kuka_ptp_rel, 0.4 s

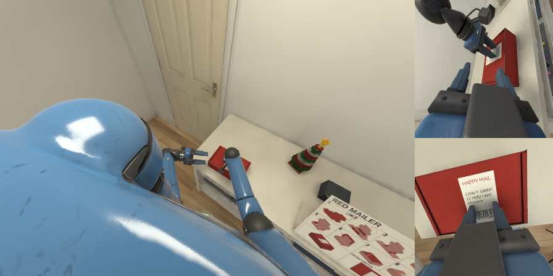R joints -46 27 62 -11 -78 46, 496 154 92, 26 0 -97, 2 -100 0, 40. L joints 54 -5 88 -105 104 7, 399 296 169, 59 -78 -22, -37 -1 -93, 60. Torso joints 845. Base. Camera 89 45 912, 48 36 -80, 60 -80 0

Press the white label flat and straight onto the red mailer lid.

R: PTP_REL {A1 1.43, A2 3.81, A3 -9.01, A4 -2.07, A5 7.36, A6 0.25}
L: PTP_REL {A1 -0.01, A2 0.14, A3 -0.26, A4 -0.02, A5 -0.03, A6 -0.07}
SET_base({forward 0.1, left 0.3, turn_left 0.04})
